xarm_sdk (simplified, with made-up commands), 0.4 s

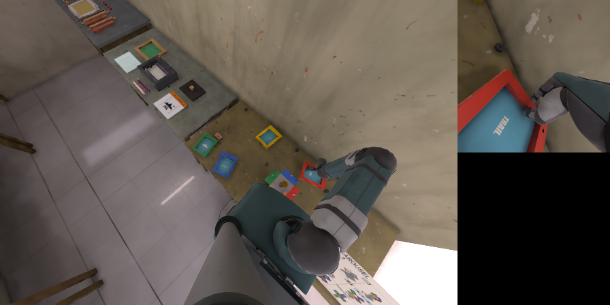R 597 -62 886, 6 -27 -96, 97 24 -1, 4, tips 16 33 124, 17 59 125, 7 45 63. Base. Camera -18 210 1901, 27 24 -93, 66 -75 0
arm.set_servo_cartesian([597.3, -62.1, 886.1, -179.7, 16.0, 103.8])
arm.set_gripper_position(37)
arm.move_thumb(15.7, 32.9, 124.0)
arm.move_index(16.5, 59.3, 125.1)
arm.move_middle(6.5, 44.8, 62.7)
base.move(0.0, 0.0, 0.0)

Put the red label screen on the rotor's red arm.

arm.set_servo_cartesian([586.7, -72.6, 920.8, -176.0, 6.8, 91.5])
arm.set_gripper_position(0)
arm.move_thumb(18.7, 60.2, 112.8)
arm.move_index(20.7, 31.9, 112.0)
arm.move_middle(6.5, 44.3, 63.4)
